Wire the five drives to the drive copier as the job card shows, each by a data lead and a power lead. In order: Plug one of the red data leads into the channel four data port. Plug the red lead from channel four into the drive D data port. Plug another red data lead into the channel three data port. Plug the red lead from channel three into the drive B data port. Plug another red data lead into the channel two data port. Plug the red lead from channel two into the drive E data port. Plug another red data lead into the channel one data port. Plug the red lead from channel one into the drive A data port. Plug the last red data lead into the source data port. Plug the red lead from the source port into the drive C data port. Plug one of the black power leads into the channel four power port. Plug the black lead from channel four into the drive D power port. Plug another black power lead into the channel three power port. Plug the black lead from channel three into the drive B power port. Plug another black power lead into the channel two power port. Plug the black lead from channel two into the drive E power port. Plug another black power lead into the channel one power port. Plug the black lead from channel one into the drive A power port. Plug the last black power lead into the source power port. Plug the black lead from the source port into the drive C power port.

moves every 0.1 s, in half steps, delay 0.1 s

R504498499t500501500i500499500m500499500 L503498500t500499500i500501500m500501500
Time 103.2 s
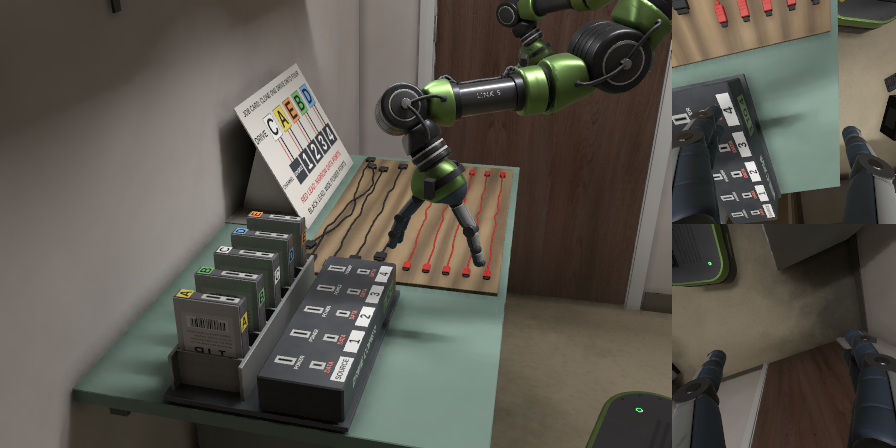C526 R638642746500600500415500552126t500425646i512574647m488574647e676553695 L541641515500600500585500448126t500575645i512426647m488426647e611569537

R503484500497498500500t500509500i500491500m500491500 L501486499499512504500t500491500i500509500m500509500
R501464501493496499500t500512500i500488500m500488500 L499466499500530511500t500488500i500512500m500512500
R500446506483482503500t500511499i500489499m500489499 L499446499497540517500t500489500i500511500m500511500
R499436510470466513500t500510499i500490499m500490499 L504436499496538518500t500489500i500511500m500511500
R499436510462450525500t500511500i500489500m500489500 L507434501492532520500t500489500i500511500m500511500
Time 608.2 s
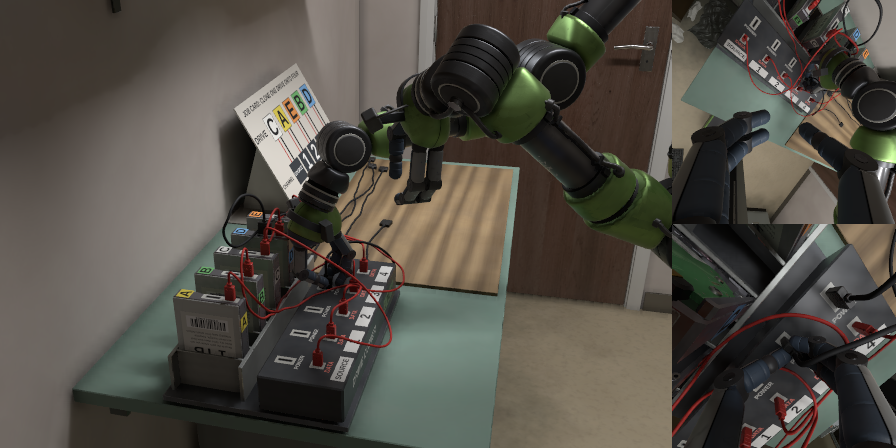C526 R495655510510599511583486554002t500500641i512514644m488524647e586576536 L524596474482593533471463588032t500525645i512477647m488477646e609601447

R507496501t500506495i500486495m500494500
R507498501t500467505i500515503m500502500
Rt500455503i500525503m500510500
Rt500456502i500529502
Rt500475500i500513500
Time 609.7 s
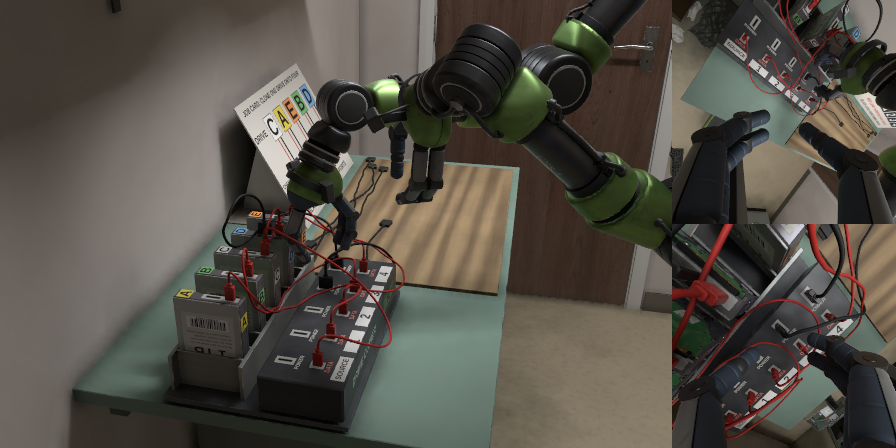C526 R496635510510599511583486554051t500465645i512533647m488533647e588578537 L524596474482593533471463588032t500525645i512477647m488477646e609601447

R509356520497502500500
R519368544493506499500
R529386570489508497500
R538424601486512495500
R546464622483514492500
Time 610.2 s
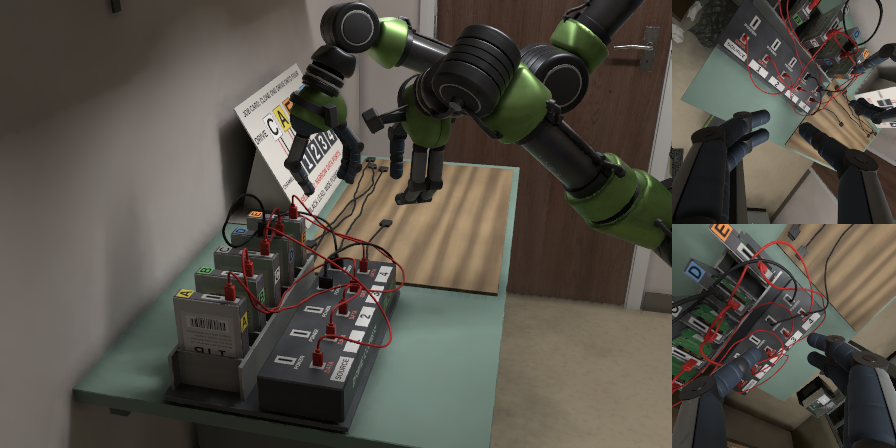C526 R498609517510599506585488552051t500466646i512533647m488533647e588578540 L524596474482593534471463588032t500525645i512477647m488477646e609601447

R549502634483518492500
R549528637484520490500
R547546632489524492500
R546556628490526493500
R543562625493528496500
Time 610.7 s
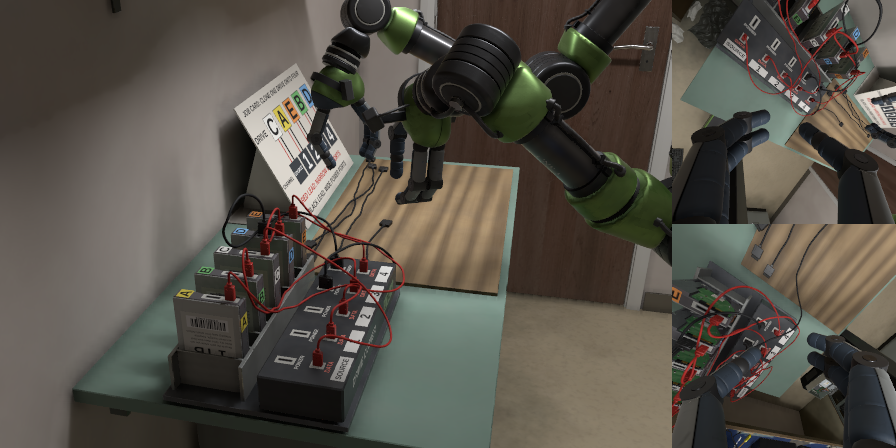C526 R507611543516599494590488541051t500466646i512533647m488533647e594584553 L524596474482593533471463588032t500525645i512477647m488477646e609601447

R541568624497528497500
R541572621501530499500 L503498500
R540576620504530501500
R541578618507532504500
R540578617510532504500
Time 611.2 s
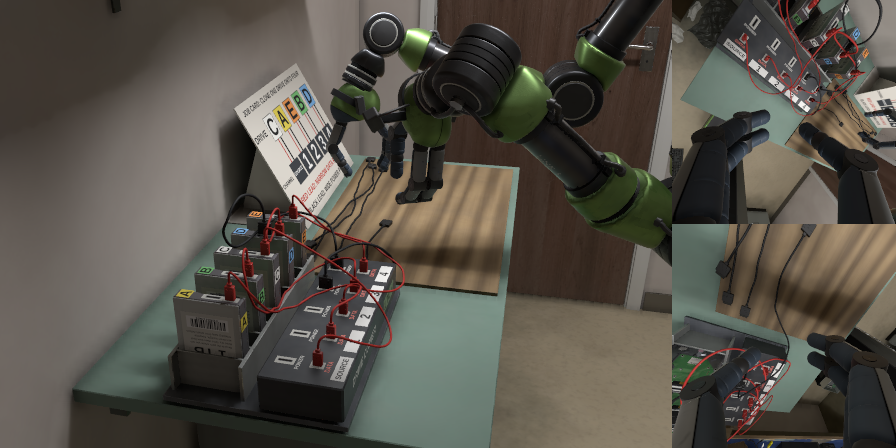C526 R515625568515598489597488522051t500466646i512533647m488533647e605590561 L524596474482593533471463588032t500525645i512477647m488477646e609601447

R541578615511530506500
R541578615514530505500
R544578615517528508500
R544576613520528508500
R542570603520524508500
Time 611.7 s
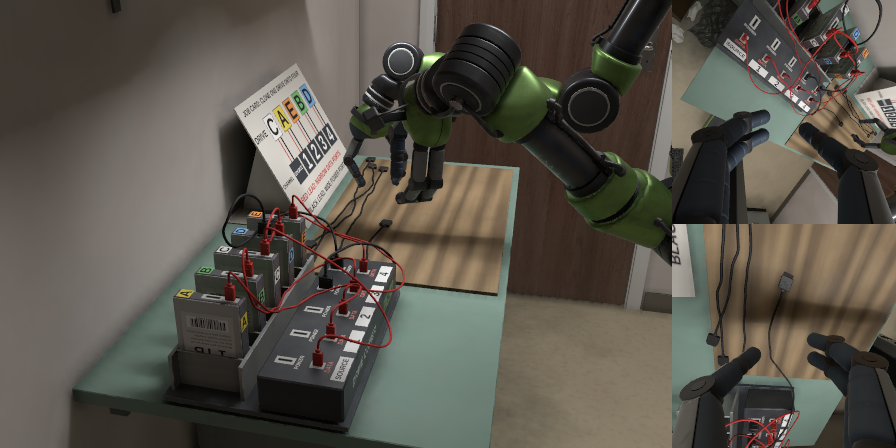C526 R523642592509599495600491500051t500466646i512533647m488533647e615594565 L524596474482593533471463588032t500525645i512477647m488477646e609601447

R537558586519520510500
R526540556513512507500
hold
R506506511504502501500
hold
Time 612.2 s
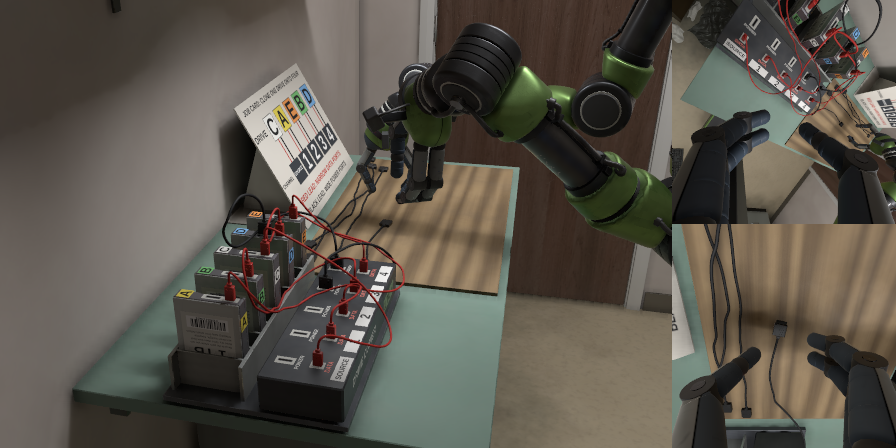C526 R528651606505600503599496488051t500466646i512533647m488533647e622597566 L524595474482593533471463588032t500525645i512477647m488477646e609601447

hold
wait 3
L501498499
L500500497
hold
hold
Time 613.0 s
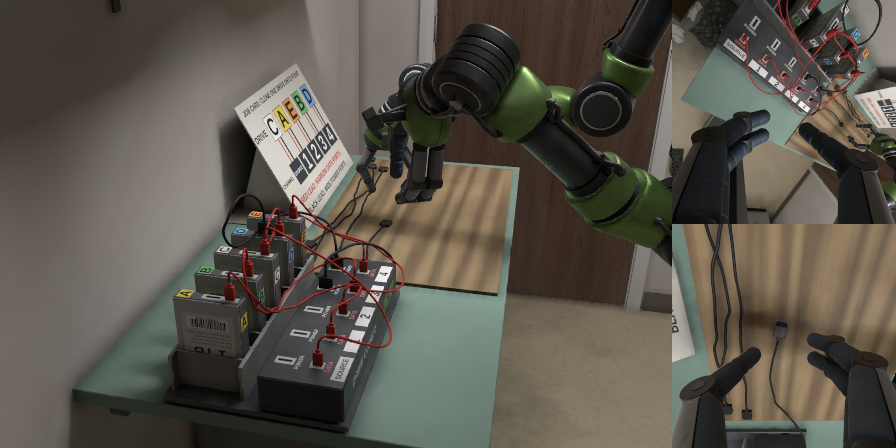C526 R528651606505600504599496488051t500466646i512533647m488533647e622597566 L524596474482593533471463588032t500525645i512477647m488477646e609601447

hold
Rt500510500i500491500m500491500
Rt500512500i500483501m500488500 L503498500
Ri500483501
Ri500482499
hold
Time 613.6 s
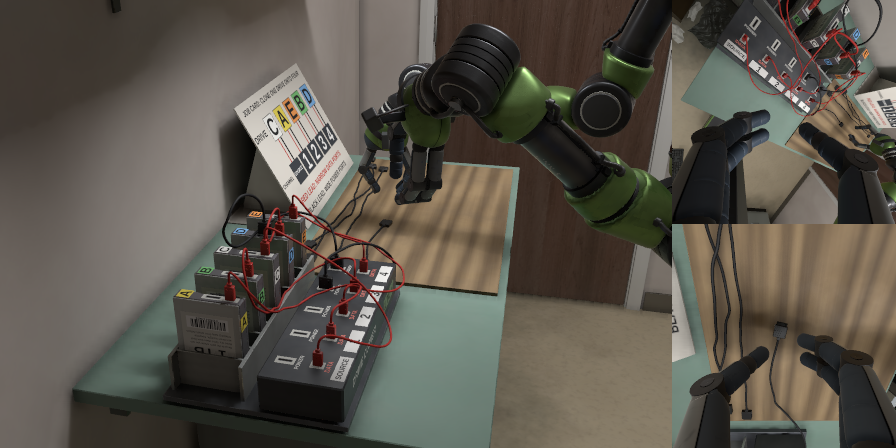C526 R528651606505600504599496488029t500476646i512520648m488523647e622597566 L524596474482593533471463588032t500525645i512477647m488477646e609601447

hold
hold
hold
hold
R501526501
R499552504500502500500
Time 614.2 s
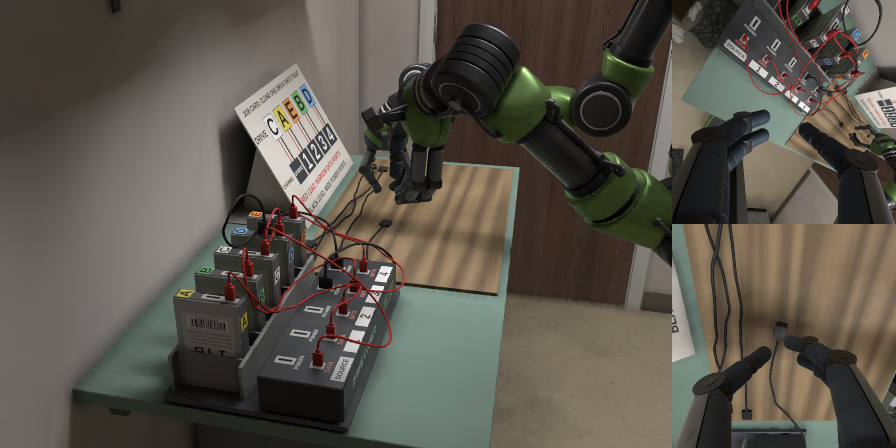C526 R528651606505600504599496488020t500477645i512508646m488521647e622597566 L524596474482593533471463588032t500525645i512477647m488477646e609601447

R497574506
R494578506
R499568504
R501552501
R501534501
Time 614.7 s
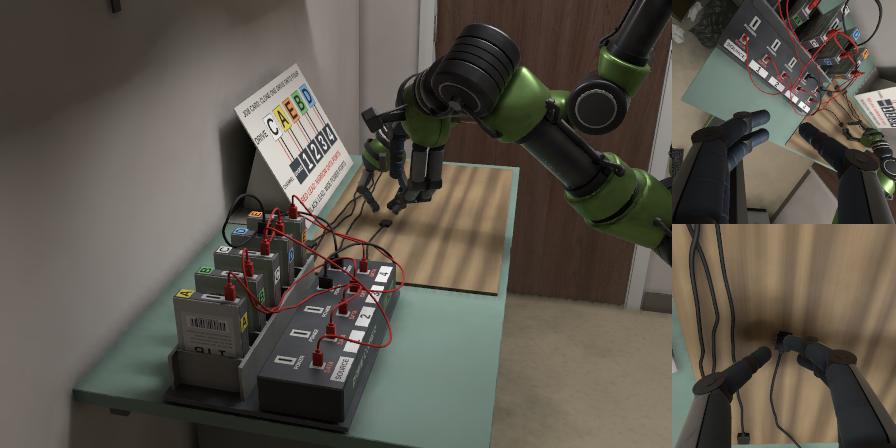C526 R527664607505600504599495487020t500477645i512508646m488521647e620596567 L524596474482593533471463588032t500525645i512477647m488477646e609601447

R501522499
R501514499
R501510499
R503508500
Ri500500501
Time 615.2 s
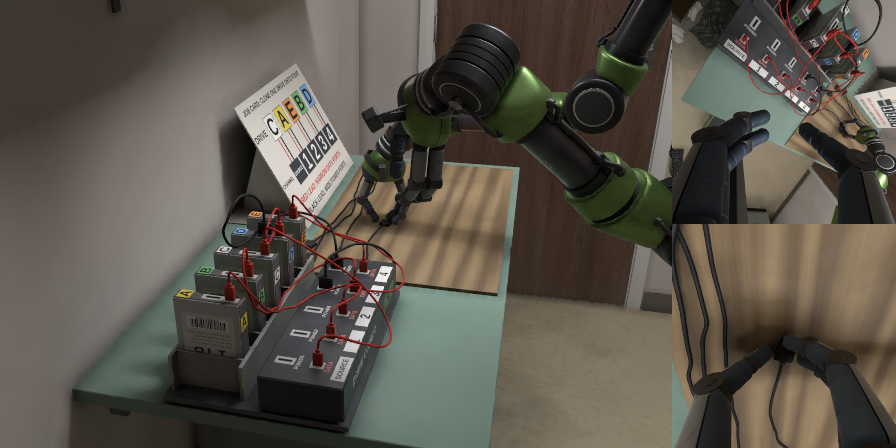C526 R527669607505600504599496487020t500477645i512508646m488521647e619595567 L524596474482593533471463588032t500525645i512477647m488477646e609601447

Ri500501502
Ri500502503
hold
Ri500503503
Ri500504503
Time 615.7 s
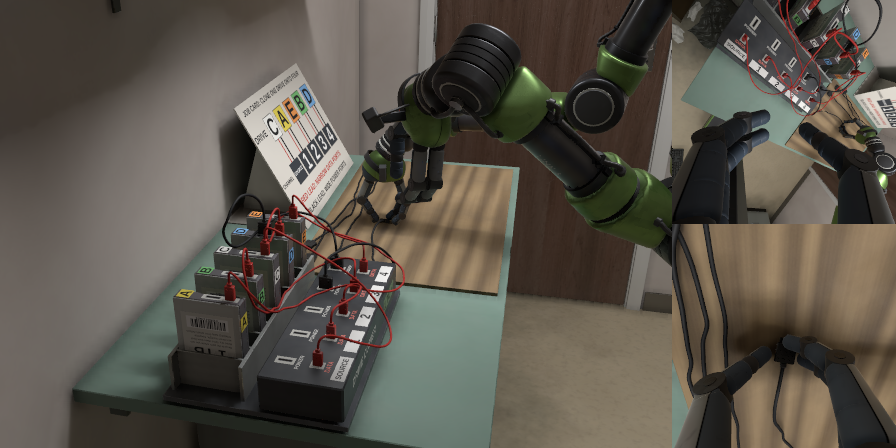C526 R527669608505600504599496487020t500477645i512508647m488521647e619595567 L524596474482593533471463588032t500525645i512477647m488477646e609601447

Ri500504502
R503508497i500505501
Ri500505500
Ri500505500 L500498500
Ri500504500
Ri500503501
Ri500502503
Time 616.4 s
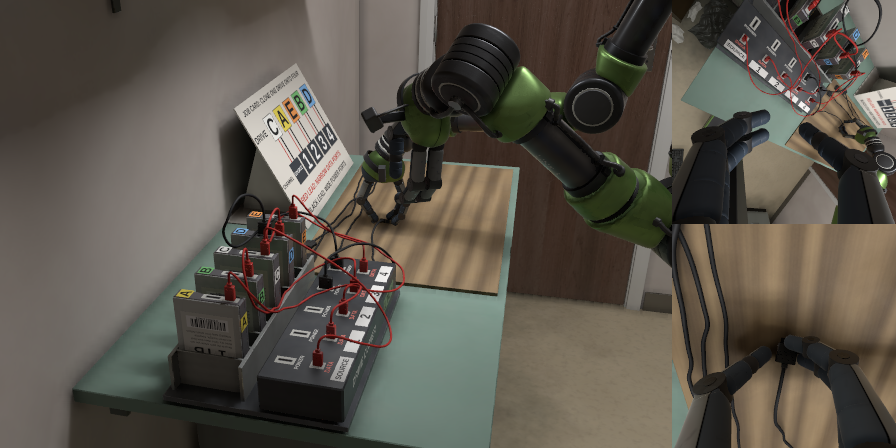C526 R527670608505600504599496487021t500477645i512509645m488521647e619595567 L523596474482593533471463588032t500525645i512477647m488477646e609601447

Ri500500504
Rt500507500i500498504m500495500
hold
hold
Ri500501500m500496500
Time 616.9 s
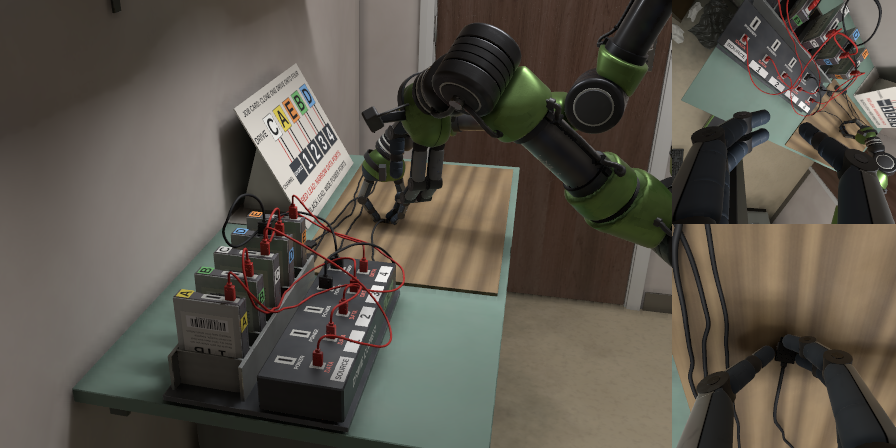C526 R527669608505600504599496487014t500482646i512507648m488519647e619595567 L524595474482593533471463588032t500525645i512477647m488477646e608601447

Rt500504499i500502498m500494499
Rt500505499i500503497m500492498
Rt500506499i500503497m500491498
Rt500506499i500503498m500490497
Rt500507498i500502500m500489496
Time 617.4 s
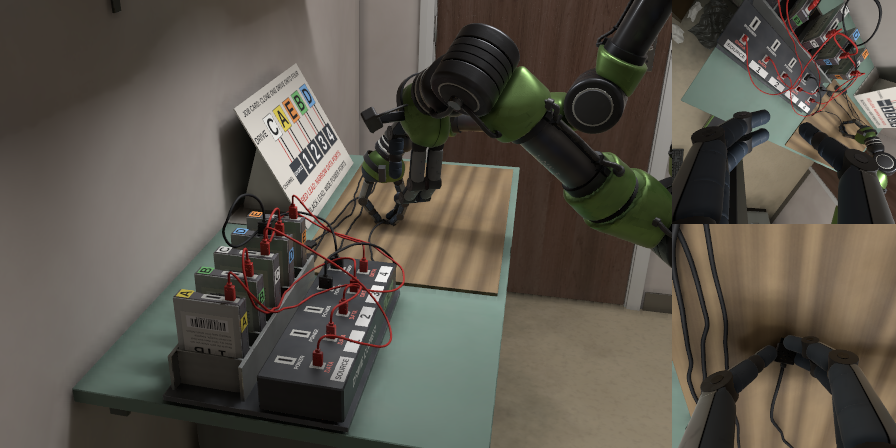C526 R527670607505600504599496487012t500484646i512509644m488518647e619595567 L523596474482593533471463588032t500525645i512477647m488477646e608601447

hold
Rt500500499i500497504m500498499
Ri500491502m500497498
Rt500501498i500487501m500495498
Rt500503498i500491501m500494497
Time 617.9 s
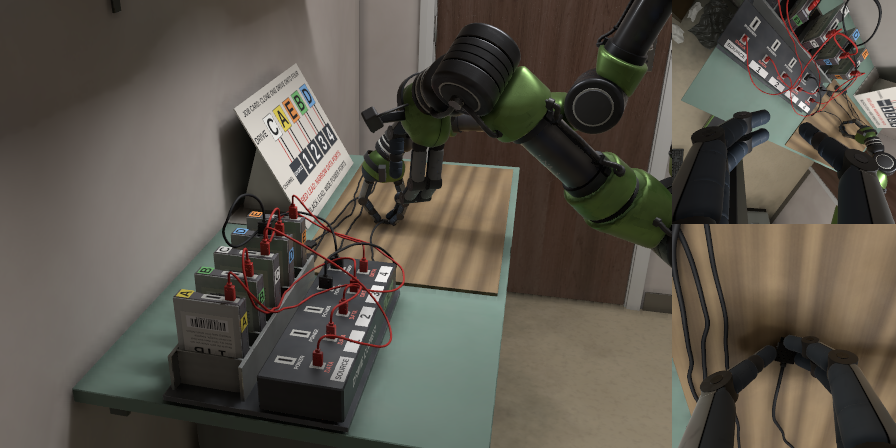C526 R527669607505600504599496487013t500483646i512508646m488518647e619595567 L524595474482593533471463588032t500525645i512477647m488477646e608601447

Rt500505498i500495501m500493498
Rt500508498i500501500
R501502496
R501496496
R504490496t500501500i500506499m500499500
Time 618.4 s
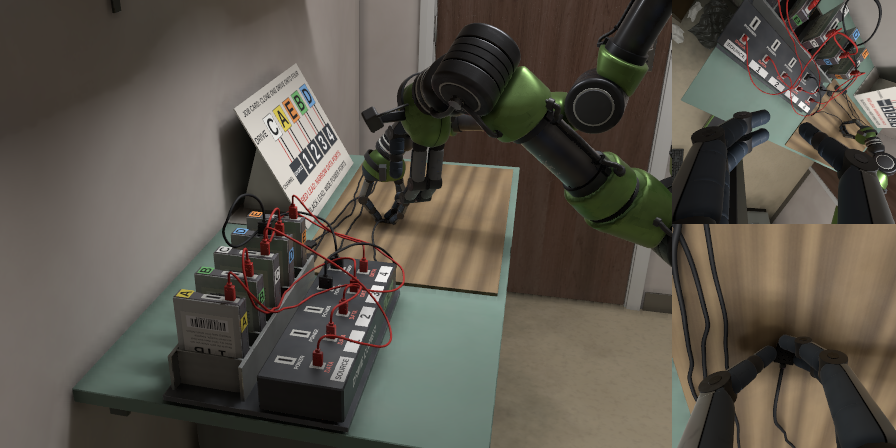C526 R527669608505600504599496487010t500483645i512504647m488517647e619595567 L524595474482593533471463588032t500525645i512477647m488477646e608601447

R503484497t500502501i500510498m500498500
R504472499i500510498m500496499
R503462500t500504500i500503500m500494498
R503458500t500505499i500498501m500492498
R500458500t500505498i500496501m500490497
